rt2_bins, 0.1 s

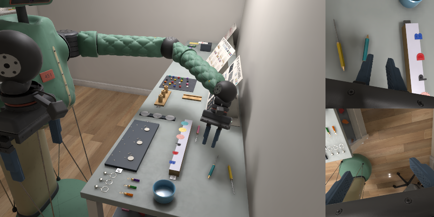R 508 -539 1191, 0 0 -100, 0 -100 0, 110. L 866 -89 969, -15 -45 -88, -96 29 1, 26. Base. Camera 834 -859 1526, -18 86 -48, 97 23 4

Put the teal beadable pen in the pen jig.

0 128 128 128 128 128 128 0 136 125 116 127 128 132 195 128 128 128
